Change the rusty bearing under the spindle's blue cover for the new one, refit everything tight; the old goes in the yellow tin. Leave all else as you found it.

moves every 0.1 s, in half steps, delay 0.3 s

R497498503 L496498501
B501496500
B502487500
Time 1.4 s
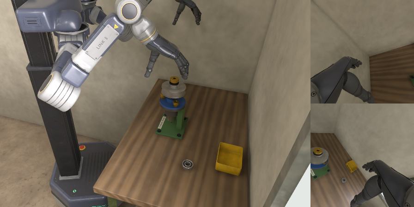C535 R509594431500600500599500512096t515488623i521606624m504606625r487607622l472604602e432595403 L538590554500600500401500488096t515512623i521394624m504394625r487393622l472396602e462590528

B505474500
B507463500
L503500489 B509455500
B509451500
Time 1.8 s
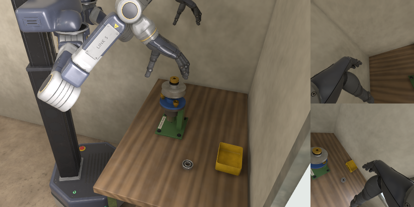C535 R510593429500600500599500512096t515488623i521606624m504606625r487607622l472604602e432595401 L538590552500600500401500488096t515512623i521394624m504394625r487393622l472396602e462590525

B509450500
B508454500
B507462500
B505472500
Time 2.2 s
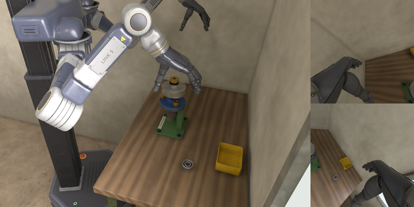C535 R517594407500600500599500512096t515488623i521606624m504606625r487607622l472604602e438595382 L546590530499600500401500488096t515512623i521394624m504394625r487393622l472396602e468590507

B503484500
hold
hold
R495496506
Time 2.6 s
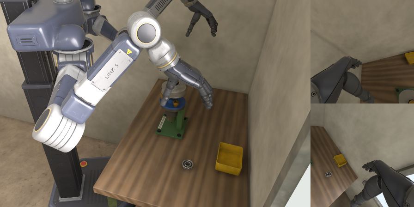C535 R521594392500600501599500512096t515488623i521606624m504606625r487607622l472604602e444594365 L550590515500600501401500488096t515512623i521394624m504394625r487393622l472396602e474590490

hold
hold
hold
hold
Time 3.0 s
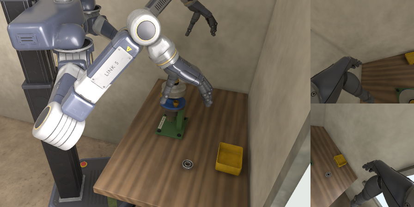C535 R521593394500600500599500512096t515488623i521606624m504606625r487607622l472604602e444594364 L550590517500600500401500488096t515512623i521394624m504394625r487393622l472396602e474590489

hold
hold
hold
hold
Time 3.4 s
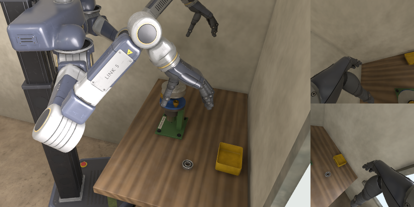C535 R521594392500600500599500512096t515488623i521606624m504606625r487607622l472604602e444595364 L550590515500600500401500488096t515512623i521394624m504394625r487393622l472396602e474590489

L501494502499498498500
L504486507496494493500e506502506
L508474512492488488500e510508512
L514464517488484483500e519510521
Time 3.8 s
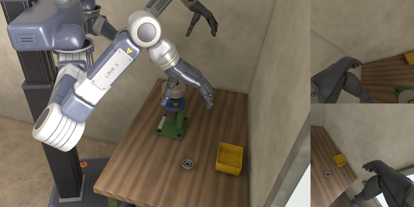C535 R521594392500600500599500512096t515488623i521606624m504606625r487607622l472604602e444595364 L550590516500600500401500488096t515512623i521394624m504394625r487393622l472396602e474590489

L517454520486480477500e523514526
L519444521483478472500e524512528
L519432521479478467500e525512532
L518426517477478465500e530516543
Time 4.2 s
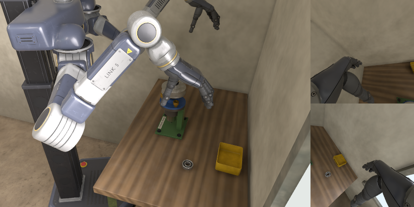C535 R521594392500600500599500512096t515488623i521606624m504606625r487607622l472604602e444595364 L554584518511599494403509478096t515512623i521394624m504394625r487393622l472396602e477591492

L514418512473478462500e533518550
L511416507470480459500e532520555
L507418496468486460500e532518561
L502420485467492462500e529518564
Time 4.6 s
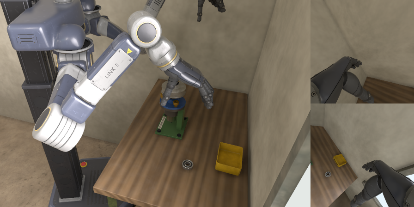C535 R521594392500600500599500512096t515488623i521606624m504606625r487607622l472604602e444595364 L560568521537591482413527459096t515512623i521394624m504394625r487393622l472396602e483594499

L495432472468496464500e526520569
L491446459467502468500e523522574
L489464447467510475500e519522580
L486486443470514484500e515516581
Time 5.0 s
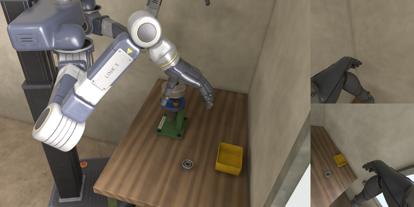C535 R521594392500600500599500512096t515488623i521606624m504606625r487607622l472604602e444595364 L562549518563570468428539443096t515512623i521394624m504394625r487393622l472396602e490598512

L480506450481518493500e512510593
L473524469503522501500e509498608
L469538495523522507500e502484613
L465552515540520513500e494474613
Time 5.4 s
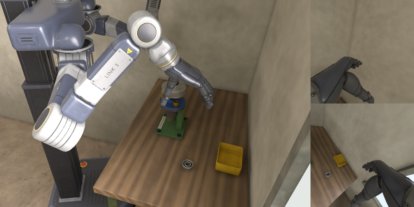C535 R521594392500600500599500512096t515488623i521606624m504606625r487607622l472604602e444595364 L560543505570551450430536439096t515512623i521394624m504394625r487393622l472396602e494602530

L462568527546518519500e485470612
L463580537548514525500e478468603
L464590545545512530500e471470595
L464596551542512533500e464472591
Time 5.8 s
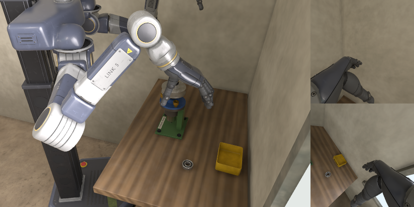C535 R521594393500600500599500512096t515488623i521606624m504606625r487607622l472604602e444595364 L553554504558566452419541458096t515512623i521394624m504394625r487393622l472396602e495600554

L459596557538510534500e459474584
L456592560532506534500e459474570
L455582558527504533500e462480558
L456572554523504533500e465478549
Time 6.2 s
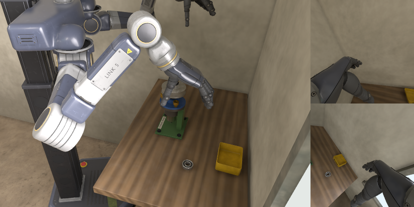C535 R521594392500600500599500512096t515488623i521606624m504606625r487607622l472604602e444595364 L545576515537589474408532479096t515512623i521394624m504394625r487393622l472396602e489594576

L459562549520502529500e468484537
L465548541516502524500e474486529
L470538532510500520500e481494521
L478524524506500513500e484492516
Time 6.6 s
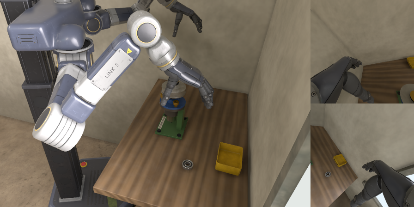C535 R521594392500600500599500512096t515488623i521606624m504606625r487607622l472604602e444595364 L535594528513599493402512486096t515512623i521394624m504394625r487393622l472396602e480589590

L487512512
L495502506501500502500
hold
hold
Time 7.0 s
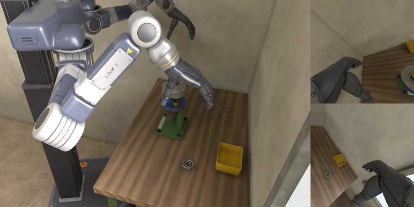C535 R521594392500600500599500512096t515488623i521606624m504606625r487607622l472604602e444595364 L529602535501600500401501487096t515512623i521394624m504394625r487393622l472396602e475587596

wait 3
L496498501
L494498502
hold
hold
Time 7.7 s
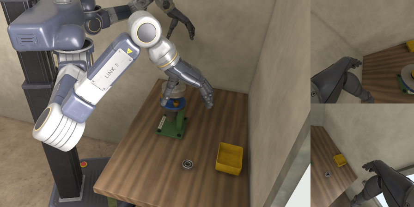C535 R521594392500600500599500512096t515488623i521606624m504606625r487607622l472604602e444595364 L529602535500600500401500487096t515512623i521394624m504394625r487393622l472396602e475586596

hold
Rm500497500
Ri498500500m500480498r500487501l500497502
Ri496500500m500453483r500460494l502476507
Ri495500500m502444459r502439468l506444494
Rm502460454r503448451l507439465
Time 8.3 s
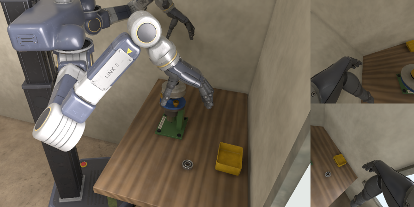C535 R521594392500600500599500512096t515488623i521606624m504604625r487606622l472604602e444595364 L529602535500600500401500487096t515512623i521394624m504394625r487393622l472396602e475586596

Ri498500500m502484467r502475452l504461454
Rr501495473l502490464
Rm500499495l500500488
Rt500501500i500498500l501501494
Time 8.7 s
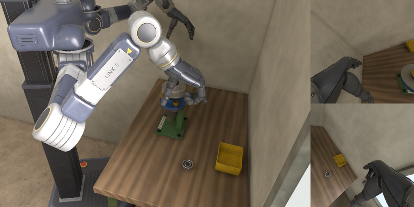C535 R521594392500600500599500512072t515488623i516604624m506545583r490541584l478541585e444595364 L529602535500600500401500487096t515512623i521394624m504394625r487393622l472396602e475586596

R498502513500502500500t500510501i500490501m500500499 L507498508e494490506
R498508532500506500500t500513501i500488501 L519498521e485480513
R497516558500510500500t500515501i500485501 L534500535e485488513
R497522576500514500500t500513500i500486500 L547500544e492498507
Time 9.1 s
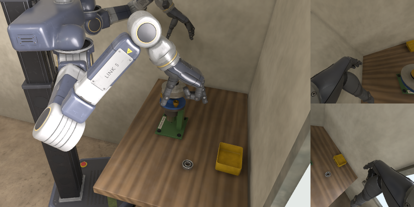C535 R521594393500600500599500512070t515489623i516603624m506543574r490540566l479539561e444595364 L529602535500600500401500487096t515512623i521394624m504394625r487393622l472396602e475586596

R499526589499516498500t500513500i500487500 L552500546e497504503
R500528594500518500500r500500499 L550498547e497502503
R498528595500520500500t500501500i500499500r500500499 L540498540e500502500
R497528595500518500500t500505500i500494500 L527498527
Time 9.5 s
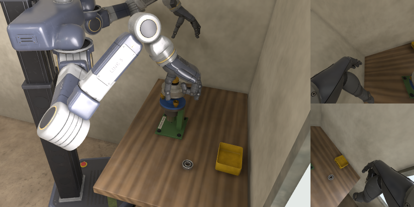C535 R521598406500600500600500503043t515506624i516585625m506544574r490540566l479539559e447594365 L538602542500600500401500487096t515512623i521394624m504394625r487393622l472396602e472584598

R497526595500518500500t501523496i502476495m500500498r500500498l500500498e574456527 L515500514
R498528595500520500500t500503500i500499500m501500500r500500501l500500501e568430531
R498528595502520499500i499507501m500500501r500500501l500500501e577436545
R498528595502518499500m500500501e598472565 L496498501
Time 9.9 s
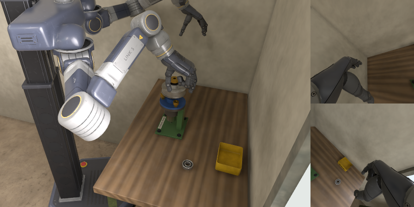C535 R522605427500600500599500489032t515513624i516578625m506544574r490540566l479539559e459589367 L547602550500600500401500487096t515512623i521394624m504394625r487393622l472396602e472584598

R498528595500518500500e610498583
R499528597500520500500t500498500e598480593
R499530597502518499500e577460597
R497528595502518499500e564456602
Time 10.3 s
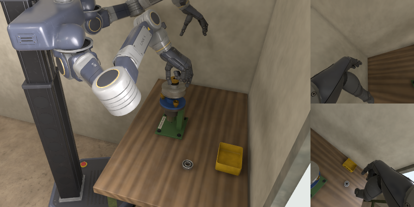C535 R522612448500600500597500475031t515515624i515579626m506544574r490540566l479539560e477578378 L547602550500600500401500487096t515512623i521394624m504394625r487393622l472396602e472585598

R496528594500518500500e555462608
R496528594500518500500e547472615
R499526590502518499500e533474611
R499524582502516499500e524486602
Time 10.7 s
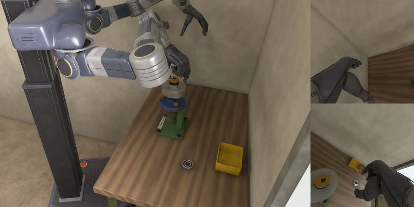C535 R523619470500600500592500462032t515514624i515579626m506544574r490540566l479539560e496571399 L547602550500600500401500487096t515512623i521394624m504394625r487393622l472396602e472584598

R497518564500512500500
R497514543500508500500
R498508521502504499500
R497502505
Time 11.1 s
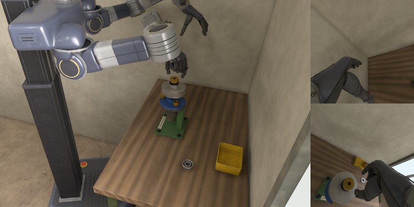C535 R523624489500600499587500450032t515514624i515579626m506544574r490540566l479539560e504565423 L547602550500600500401500487096t515512623i521394624m504394625r487393622l472396602e472585598

R497498499 L497498497
hold
hold
hold
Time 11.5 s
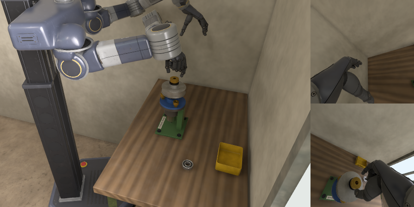C535 R523626494500600500585500447032t515514624i515579626m506544574r490540566l479539560e506567431 L547602550500600500401500487096t515512623i521394624m504394625r487393622l472396602e472585599

hold
R497498497 L499498496
hold
R497498497
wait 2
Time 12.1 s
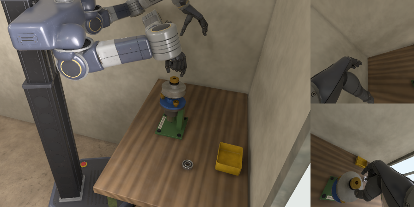C535 R523626494500600500585500448032t515514624i515579626m506544574r490540566l479539560e506567431 L547602550500600500401500487096t515512623i521394624m504394625r487393622l472396602e472585598

R499510498
R501522496
R499524496e501502502
R499522498e497490505
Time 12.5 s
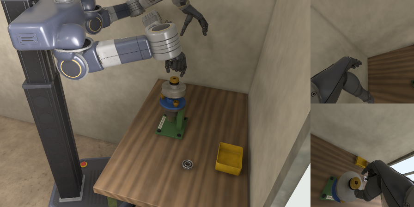C535 R523626493500600500585500447032t515514624i515579626m506544574r490540566l479539560e506567431 L547602550500600500401500487096t515512623i521394624m504394625r487393622l472396602e472584598

R497520499e498492507
R497518499e499496509
R497510499
hold
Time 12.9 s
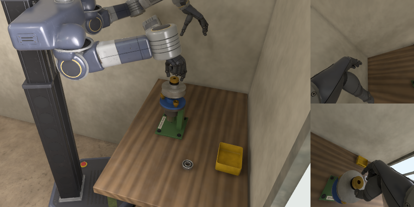C535 R523632493500600500585500447032t515514624i515579626m506544574r490540566l479539560e506567431 L547602550500600500401500487096t515512623i521394624m504394625r487393622l472396602e472584598

hold
Rt500505500i500496500
Ri500495500
Rt500505500i500495500
Rt500504500i500494500
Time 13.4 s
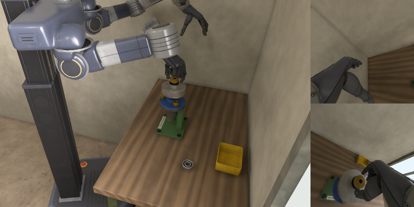C535 R523633493500600500585500448032t515514624i515579626m506544574r490540566l479539560e506566432 L547602550500600500401500487096t515512623i521394624m504394625r487393622l472396602e472584598

Rt500504500i500494500
Rt500499500i500494500
R499500498i500494500
Rt500501500i500498500
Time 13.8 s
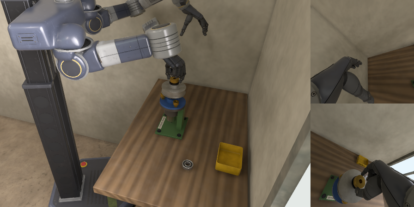C535 R523633493500600500585500448025t515519624i515574626m506544574r490540566l479539560e506566432 L547602550500600500401500487096t515512623i521394624m504394625r487393622l472396602e472584598

Rt501514498i502487497m500500499r500500499l500500499
Rt502527493i504476491m500500497r500500497l501500497
Rt503536488i505467485
Rt503534489i505468486m500500497r500500497
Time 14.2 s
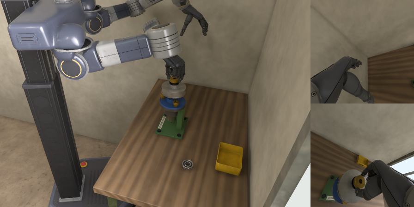C535 R523634493500600500585500447023t515518625i515569626m506544574r490540566l479539560e506566432 L547602550500600500401500487096t515512623i521394624m504394625r487393622l472396602e472584598

Rt502535488i504467486m500500497r500500497l501500497
Ri505468486m500500497
Rm500500497r500500497
Rm500500497r500500497l500500498 L497498497
R497498499500492500500
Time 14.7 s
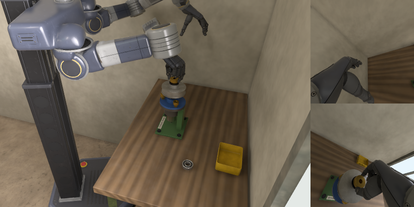C535 R523634493500600500585500447019t515521624i515567625m506544570r490540562l479539556e506567432 L547602550500600500401500487096t515512623i521394624m504394625r487393622l472396602e472584598

R497498499500482500500m500500497r500501497l500501498
R499498498499472498500
R497498499499464498500
R497498499502454499500m500501498r499501499l500501499e490492455
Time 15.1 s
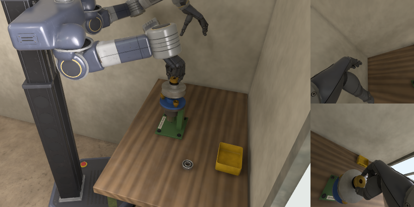C535 R523634493500600500586500449019t515521624i515567625m506544566r490540559l479539553e506566431 L547602550500600500401500487096t515512623i521394624m504394625r487393622l472396602e472584598

R500498500502442499500t496534488
R499498503500424500500
R499498503500412500500t491534488r500502499l500501499e472510410
R496498501502408499500
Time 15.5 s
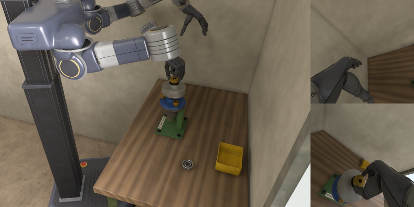C535 R523634493500600500596500473019t523522624i515567625m506544564r490541557l479540552e505565424 L547602550500600500401500487096t515512623i521394624m504394625r487393622l472396602e472584598

R495498497502414499500e466522418
R498498494502446499500
R498498494t501532489i506466486
hold
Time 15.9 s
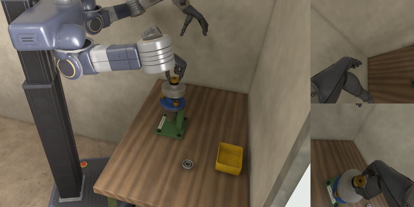C535 R523634493500600500596500526019t517522624i515567625m506545563r490542556l478541551e499568406 L547602550500600500401500487096t515512623i521394624m504394625r487393622l472396602e472585598

hold
Rt501517496i502482495
Rt501500500i499500500
Rt501498500i499501500
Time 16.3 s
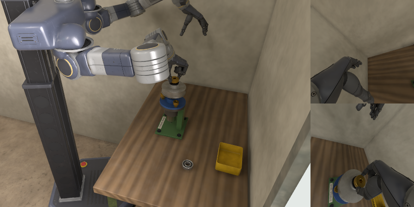C535 R523633494500600501583499556019t513523624i516568626m506545563r490543556l478542551e496569400 L547602550500600500401500487096t515512623i521394624m504394625r487393622l472396602e472584598

R498500494498502501500t501497500i499502500
Rt500496500i499503500
Rt500496500
Ri500502499
